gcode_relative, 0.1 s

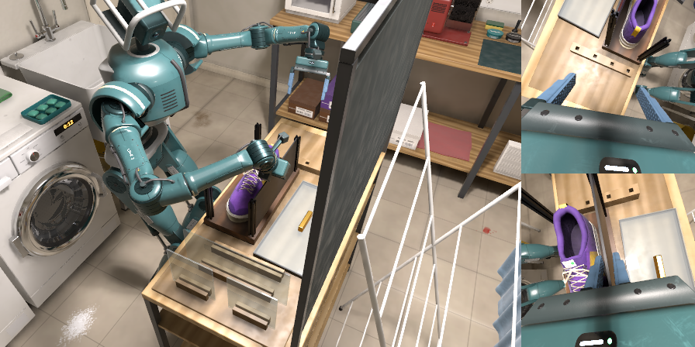R 519 -160 163, 11 57 -81, 98 -18 0, 18. L 539 177 250, -1 -50 -86, -100 0 1, 110. Base. Camera 706 -1061 1028, -18 70 -69, 96 27 2

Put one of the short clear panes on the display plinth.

T1 G91 G1 X-0.7 Y-2.2 Z10.9 A0.0 B0.0 C0.0 S35.8
